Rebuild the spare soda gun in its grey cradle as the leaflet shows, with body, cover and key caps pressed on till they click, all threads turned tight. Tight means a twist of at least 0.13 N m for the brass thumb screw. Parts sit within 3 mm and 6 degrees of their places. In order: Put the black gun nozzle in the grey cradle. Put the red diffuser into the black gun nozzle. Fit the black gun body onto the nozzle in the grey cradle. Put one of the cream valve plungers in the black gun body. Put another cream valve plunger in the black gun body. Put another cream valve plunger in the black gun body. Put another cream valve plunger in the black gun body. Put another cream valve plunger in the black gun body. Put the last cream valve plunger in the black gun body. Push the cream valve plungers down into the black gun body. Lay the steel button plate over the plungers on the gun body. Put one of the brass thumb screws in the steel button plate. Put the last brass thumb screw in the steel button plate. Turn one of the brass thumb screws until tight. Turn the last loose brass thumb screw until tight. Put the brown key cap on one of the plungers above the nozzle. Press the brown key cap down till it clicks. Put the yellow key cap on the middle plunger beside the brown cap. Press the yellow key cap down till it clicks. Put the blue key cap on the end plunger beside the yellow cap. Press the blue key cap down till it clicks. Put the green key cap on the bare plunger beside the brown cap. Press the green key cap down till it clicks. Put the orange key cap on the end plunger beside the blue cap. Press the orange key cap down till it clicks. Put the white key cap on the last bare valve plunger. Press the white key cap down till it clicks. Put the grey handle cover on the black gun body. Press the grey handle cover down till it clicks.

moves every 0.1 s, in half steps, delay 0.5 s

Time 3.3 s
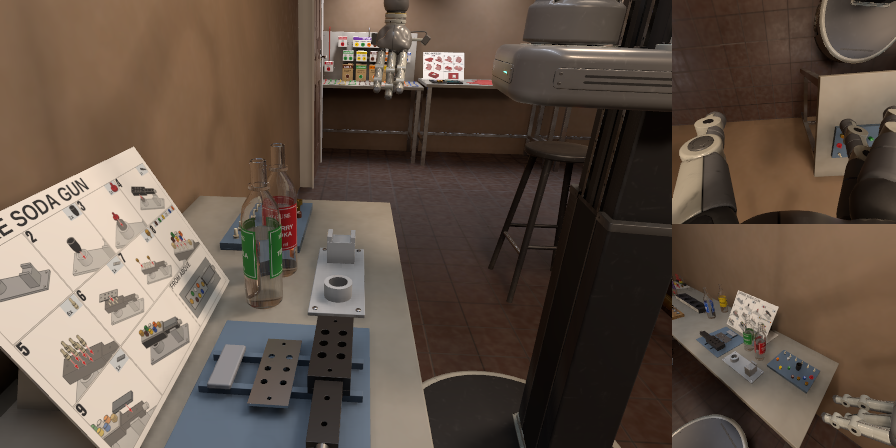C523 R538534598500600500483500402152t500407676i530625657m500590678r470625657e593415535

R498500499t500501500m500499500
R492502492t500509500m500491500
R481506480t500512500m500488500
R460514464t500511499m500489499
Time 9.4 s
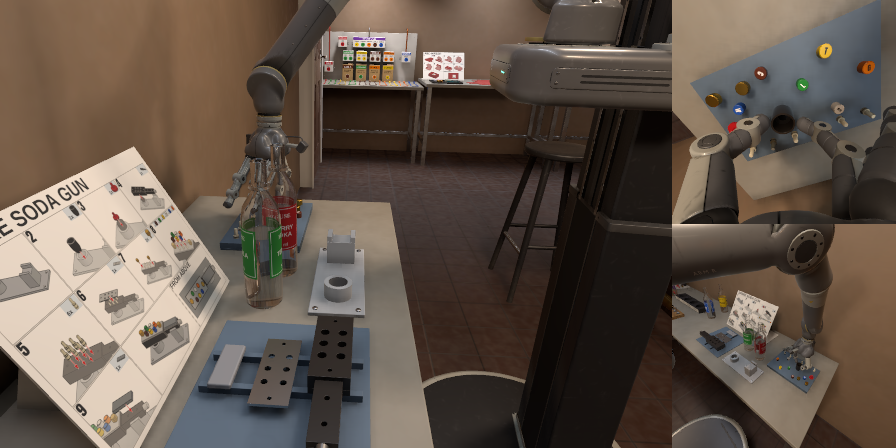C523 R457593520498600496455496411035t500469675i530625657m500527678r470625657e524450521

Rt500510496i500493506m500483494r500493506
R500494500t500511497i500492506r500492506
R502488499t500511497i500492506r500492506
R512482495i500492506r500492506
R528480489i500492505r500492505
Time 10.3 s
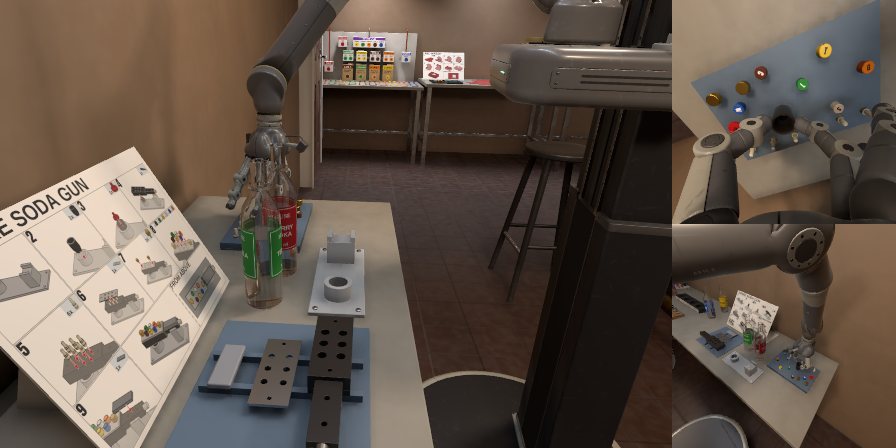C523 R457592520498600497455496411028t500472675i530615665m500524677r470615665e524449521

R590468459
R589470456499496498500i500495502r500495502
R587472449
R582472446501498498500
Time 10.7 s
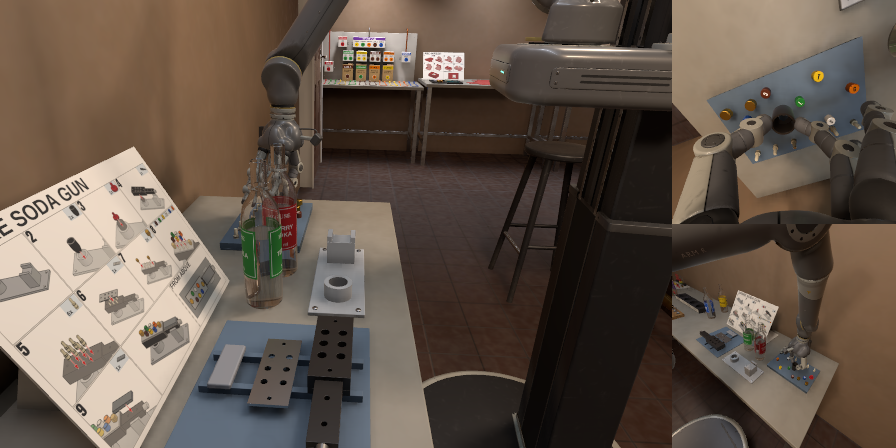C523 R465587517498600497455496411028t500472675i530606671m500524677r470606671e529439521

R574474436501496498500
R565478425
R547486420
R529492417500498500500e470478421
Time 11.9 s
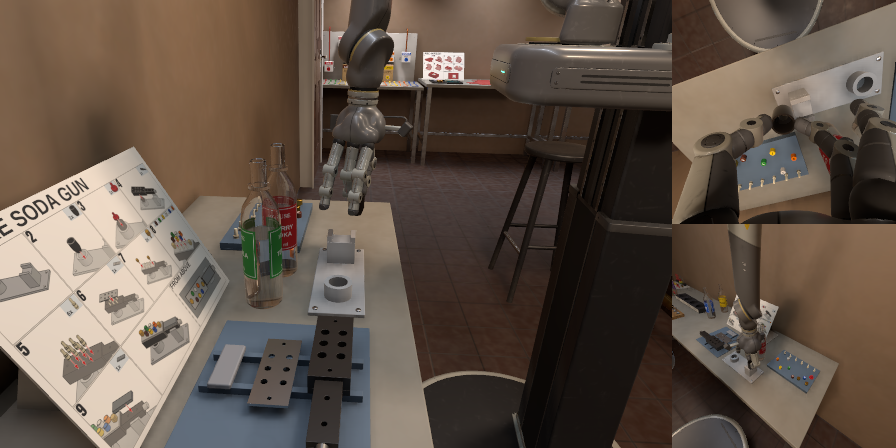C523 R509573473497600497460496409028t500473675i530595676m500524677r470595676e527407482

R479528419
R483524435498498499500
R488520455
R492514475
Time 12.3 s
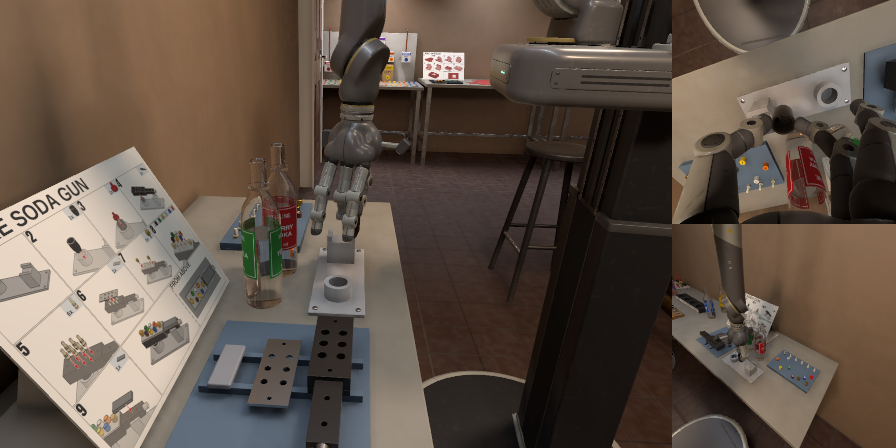C523 R505578452498600497462497408028t500473675i530595676m500524677r470595676e520411460

R497508489499500502500
R499502496
R500500500
hold
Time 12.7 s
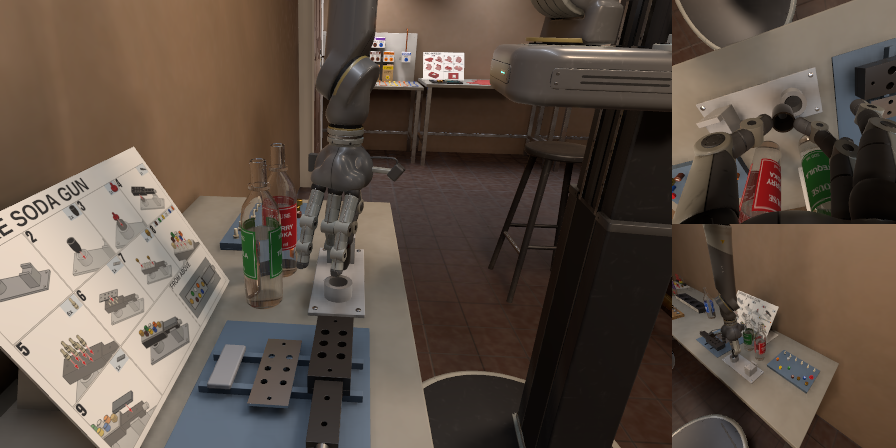C523 R501584434499600497462497407027t500473675i530595676m500523677r470595676e515418448

hold
hold
hold
hold
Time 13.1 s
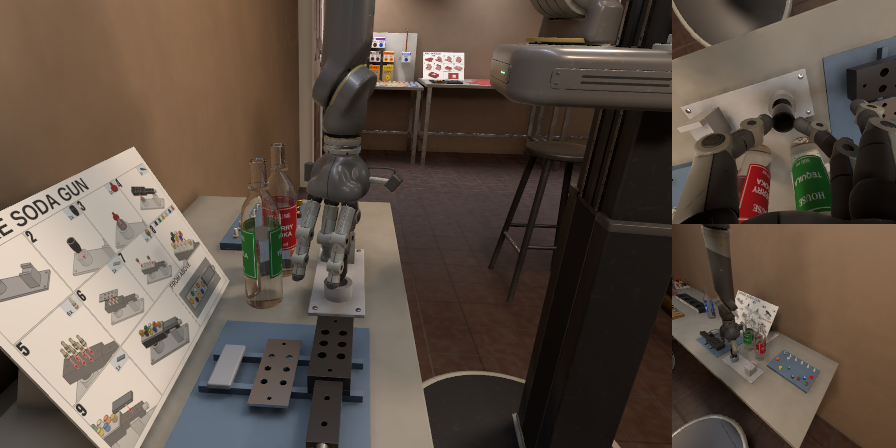C523 R500586431499600497462497407027t500473675i530595676m500524677r470595676e514420444

R502500501497500503500
R506502502495500505500
R504508501
R501516502
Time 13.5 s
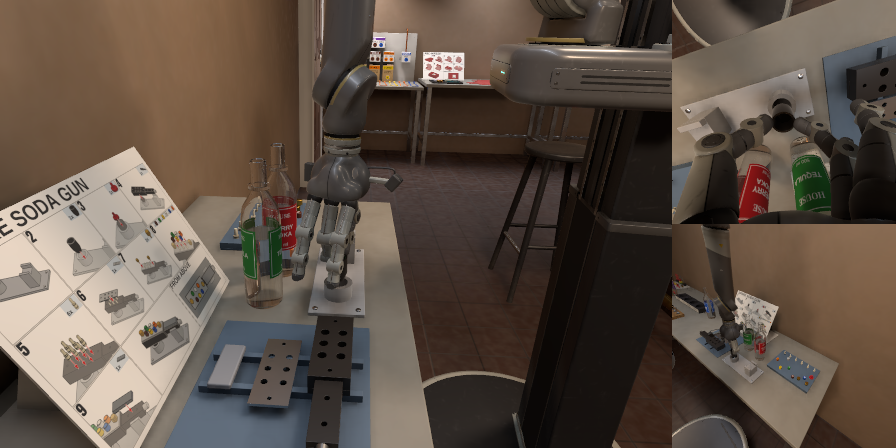C523 R499586431498600497462497407027t500473675i530595676m500524677r470595676e514420444

R499522502
R500522500
R500520500
R499518502
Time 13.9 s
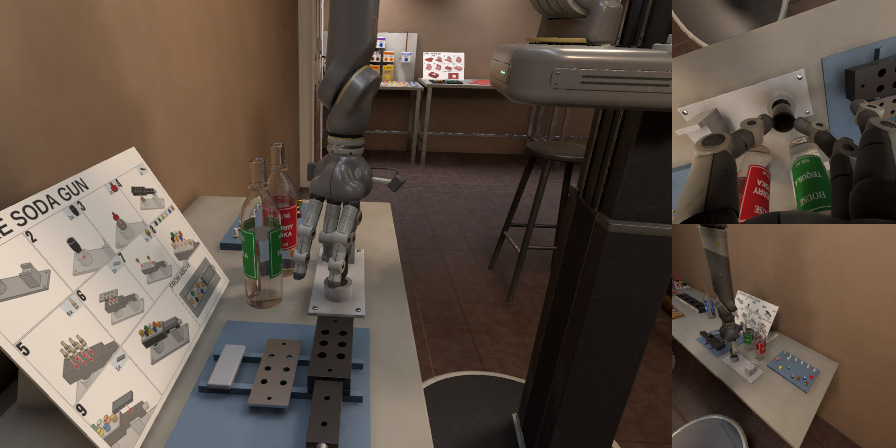C523 R500587431496600495462494408027t500473675i530595676m500524677r470595676e515419441

R500514500
R500508500
R500504500
R500502500
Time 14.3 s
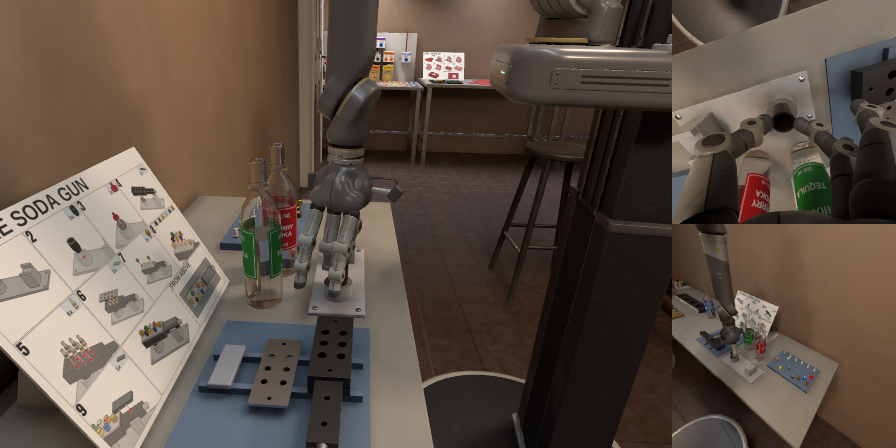C523 R500591431496600494462494408027t500473675i530595676m500524677r470595676e513423437

hold
hold
Rt500508498m500488497
R500496500t500503499m500496499
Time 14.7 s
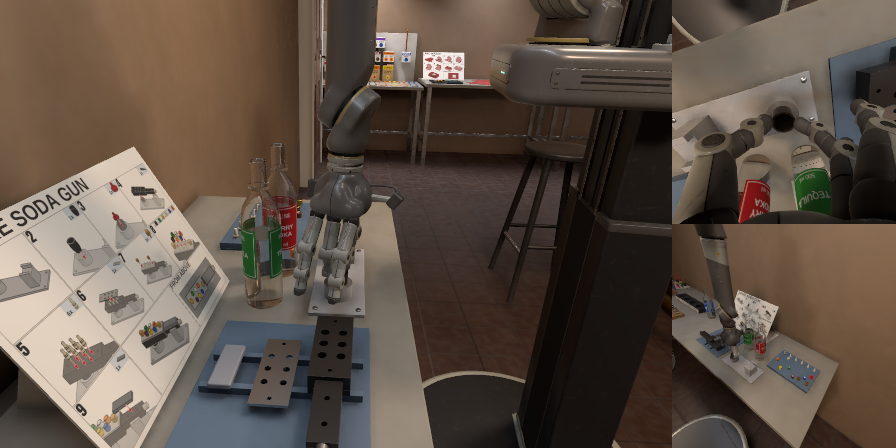C523 R500594431496600494462494408027t500473675i530595676m500524677r470595676e512426434

R500494500t500499500m500501500
R500492500t500498500m500502500
R500486500t500496500m500503499
R499480502t500494500i500507497m500506500r500507497
R501486502i500518490r500518490
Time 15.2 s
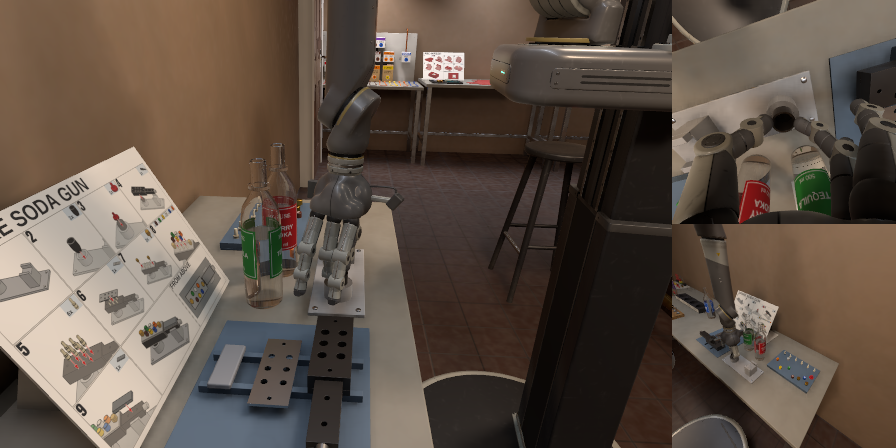C523 R500594431496600495462494408028t500473675i530595676m500524678r470595676e512427434

Ri500520488m500504500r500520488
Rt500498500i500518488m500503500r500518488
Ri500513490r500513490
Rt500503501i500510492m500497501r500510492
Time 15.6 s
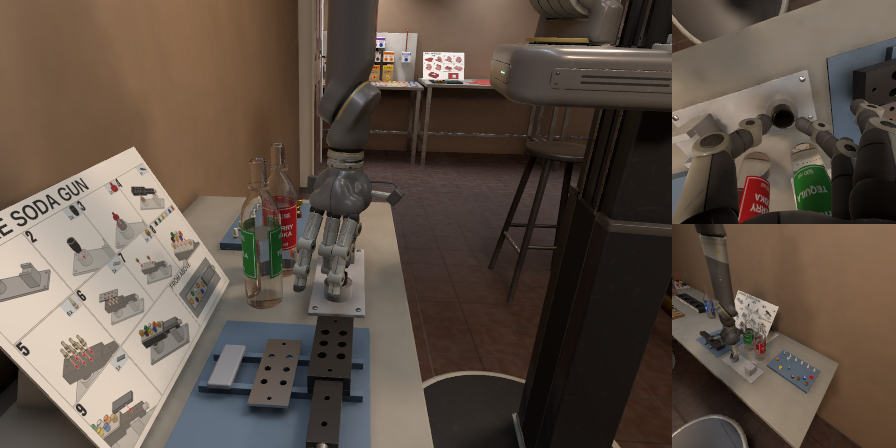C523 R500591431496600495462494408033t500470675i530595676m500527677r470595676e513425435

R506494510t500504501
R512488524t500504500m500496500
R520482547t500505500m500495500
R529478568t500505500m500495500
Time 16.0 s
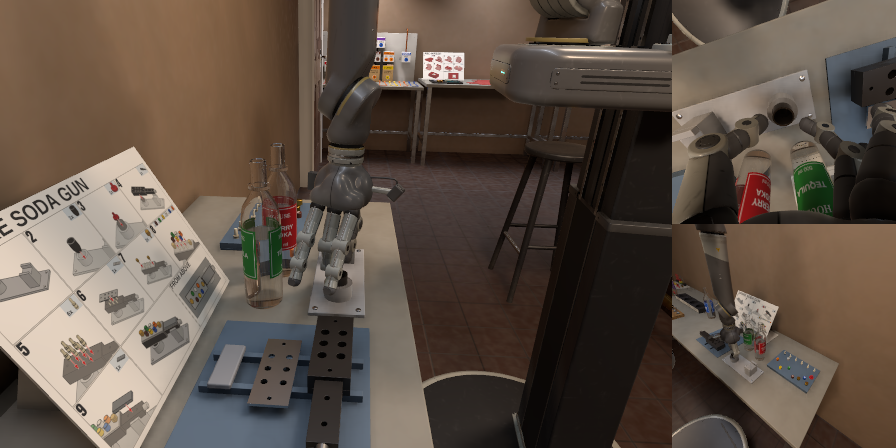C523 R500590431496600494462494408042t500466675i530617663m500532677r470617663e513423437

R532478586498502499500t500503499i500499501m500496499r500499501
R532480594500504500500t500503500i500499500m500497500r500500499
R528484599500504500500t500504499i500499501m500494499r500499501
R520486599500506500500t500501500i500501499m500499500r500501499e503488571
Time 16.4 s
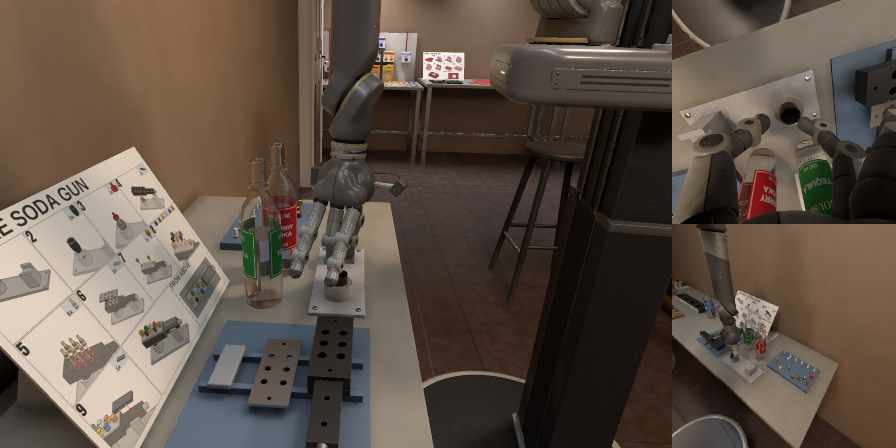C523 R501589434496600495462494408037t500469676i530625657m500529678r470625657e514422438

R513490603501506498500e504492584
R506494604501504498500e506496597
R493500598500504500500e511500603
R483504591500506500500e512504591
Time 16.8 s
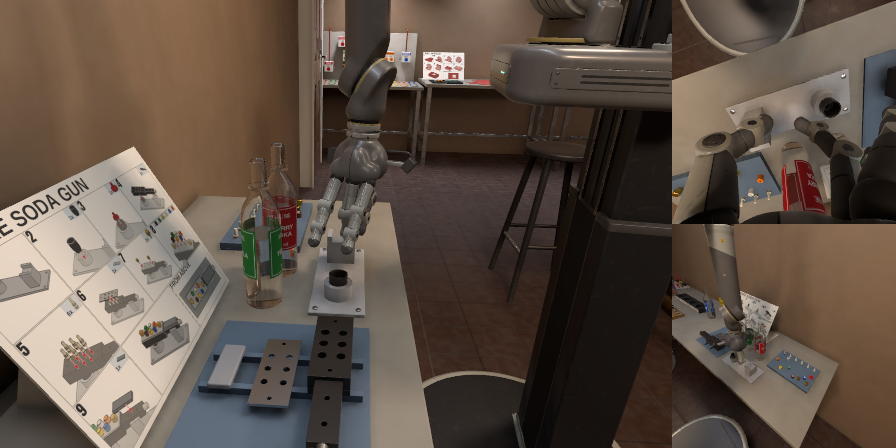C523 R509584454496600494461493408027t500474676i530623658m500524678r470624657e516417446

R471506589e500514546
R460508591500504500500e483526508
R451512588501506498500e472536494
R443514584502506499500e470542496
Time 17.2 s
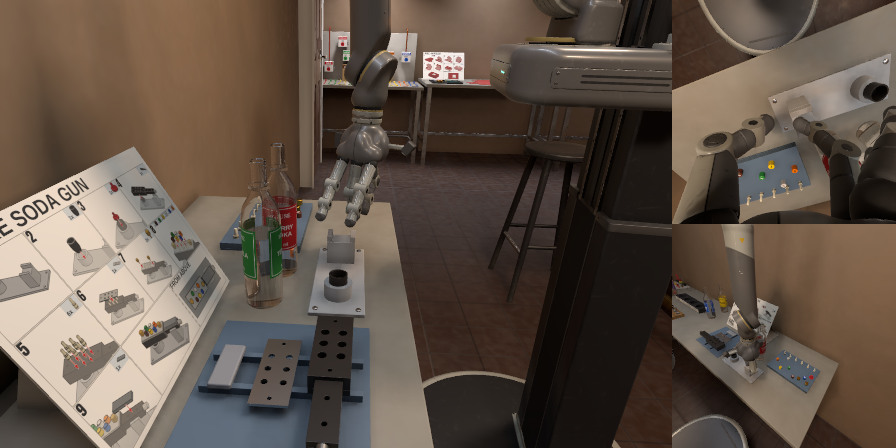C523 R511582477496600494458493410025t500475675i530625657m500523678r470625657e516415465

R436514582502504501500e471546498
R430514578500504500500
R430514572500506500500
R426514571502506501500
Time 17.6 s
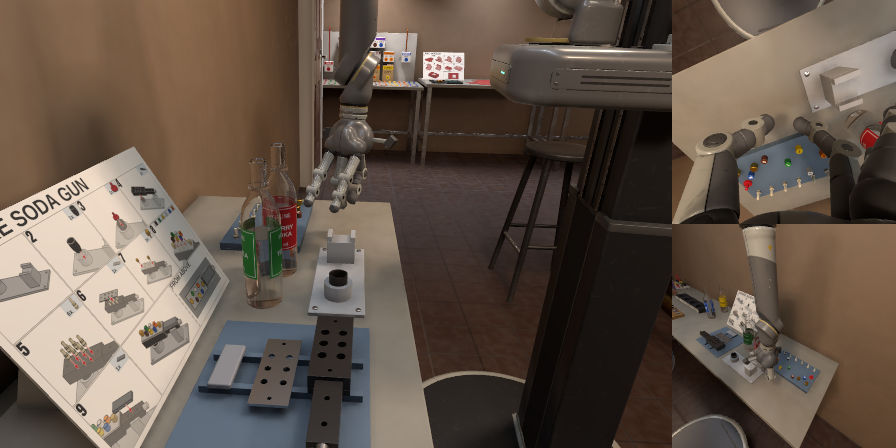C523 R504584497496600493454492412025t500475676i530625657m500523678r470625657e516419477

R424514570501504502500
R423514568501504502500
R425514566
R429512561
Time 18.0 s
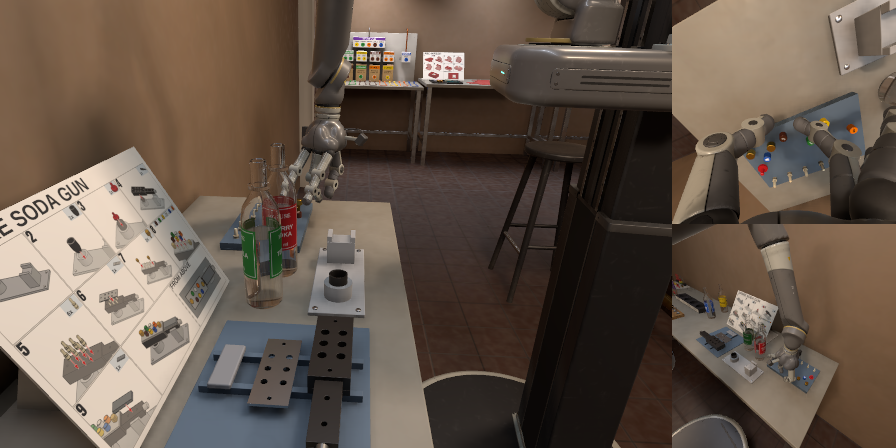C523 R489587515497600493451493413025t500475676i530625657m500523678r470625657e509429477

R440510552499502502500
R452510538
R470510527
R484508514
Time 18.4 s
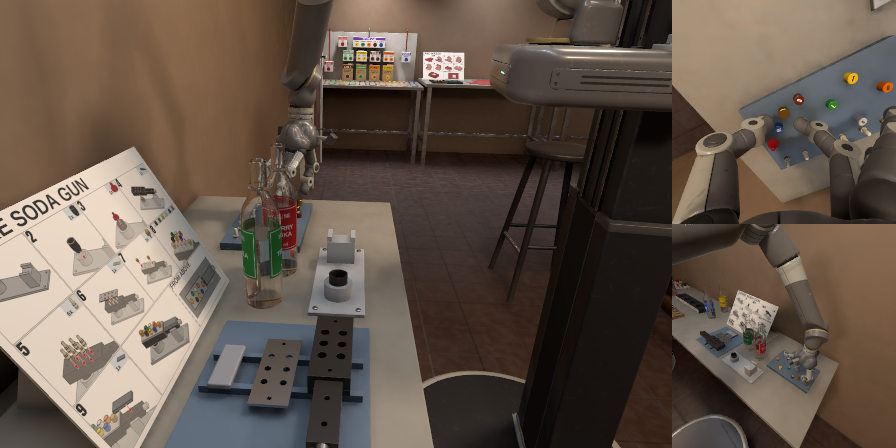C523 R472590531497600494448493415025t500475676i530625657m500523678r470625657e504442480

R494504507502500501500
hold
hold
hold
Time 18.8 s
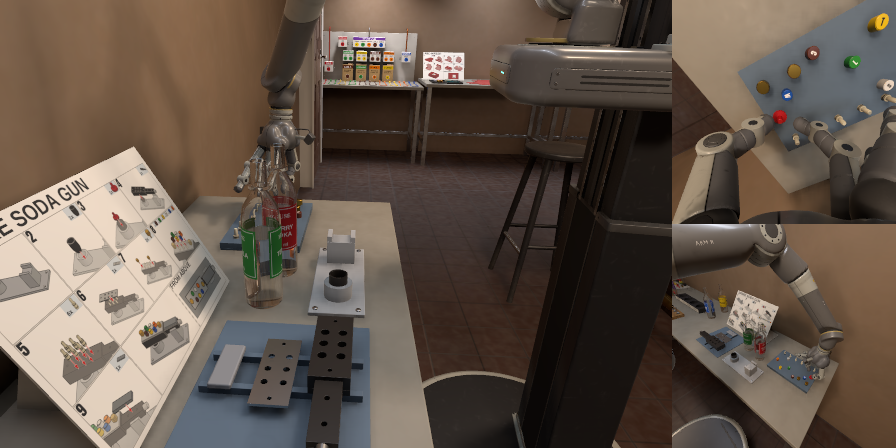C523 R460593541497600493447492416025t500475676i530625657m500523678r470625657e502455486

hold
hold
hold
R500510500t500504500m500496500
R502520501
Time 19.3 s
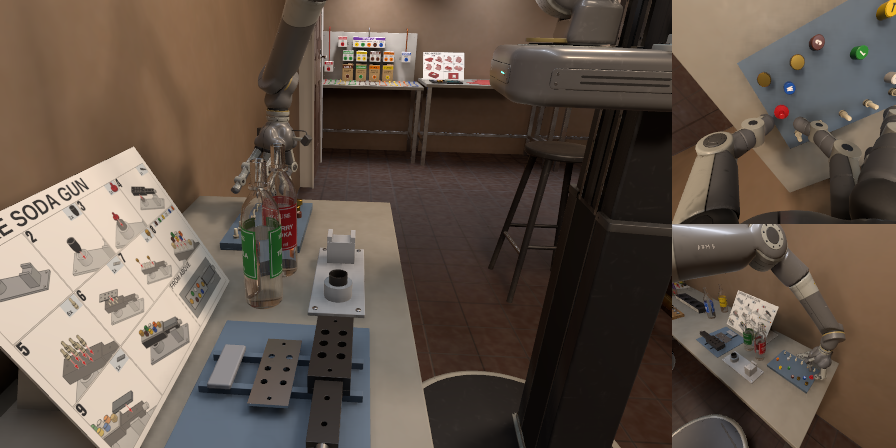C523 R459594543497600494447493416025t500475676i530625657m500523678r470625657e502458487

R502522501t500504500m500496500
R500518500t500504500m500496500
R500514500t500504500m500496500
R500508500t500504500m500496500
R500504500t500504500m500496500
R500502500t500504500m500496500
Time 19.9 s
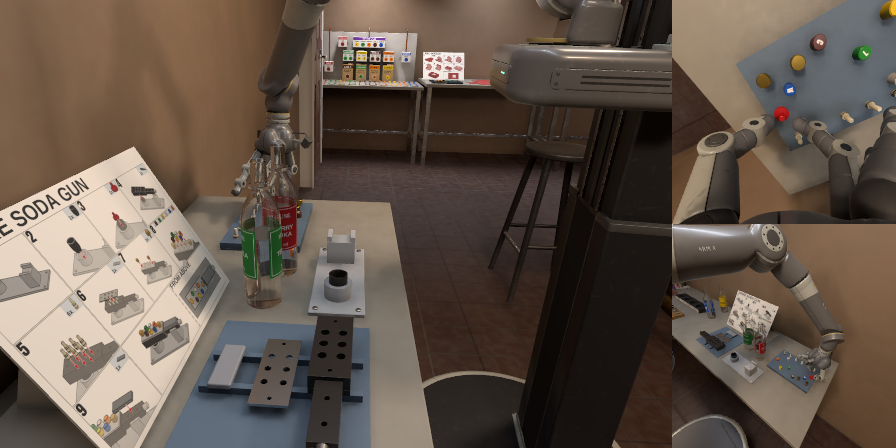C523 R459596543497600494447493416020t500477676i530625657m500521678r470625657e502459487

Rt500504500m500496500
Rt500501500m500499500
Rt500502499i500498501m500495498r500498502
Rt500505497i500493506m500490495r500493506
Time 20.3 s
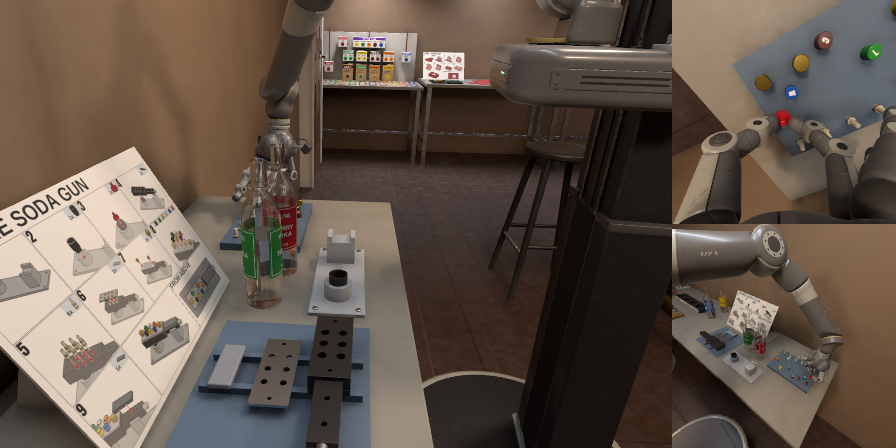C523 R459599543496600494447493416012t500481675i530625657m500516678r470625657e502462488

Rt500508496i500493506m500486493r500493506
R500496500i500492506m500487495r500492506
R501488498t500508497i500492506r500492506
R504476495i500492506r500492506e504472499
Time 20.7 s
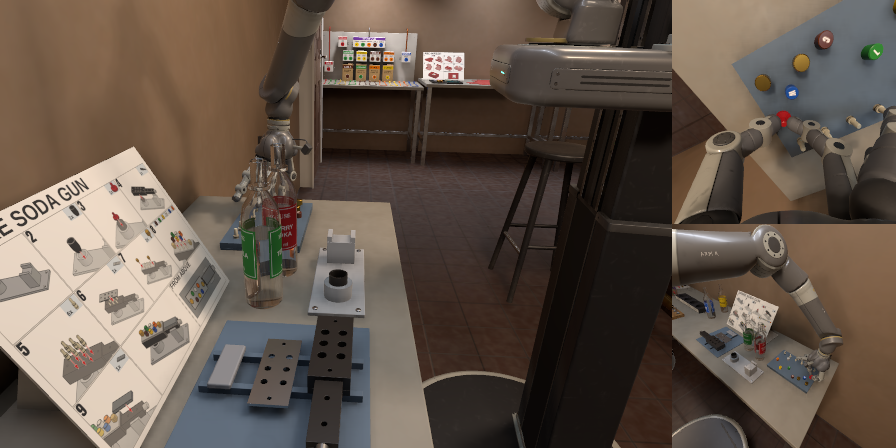C523 R459599543496600494447493416006t500484676i530625657m500514678r470625657e502462488

R509462490i500492505r500492505e506456493
R530450475i500492505r500492505
R550444456i500492505r500492505
R566448442500498500500i500492505r500492505
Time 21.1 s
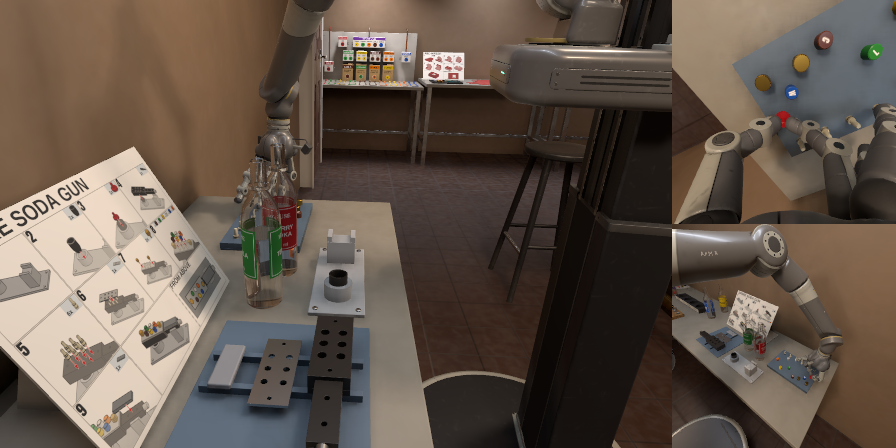C523 R459599543496600494447493416004t500485675i530616664m500512677r470617663e502462488

R576460436i500492504r500492504
R579470433499498498500
R580478431499498498500i500495502r500495502
R579484426
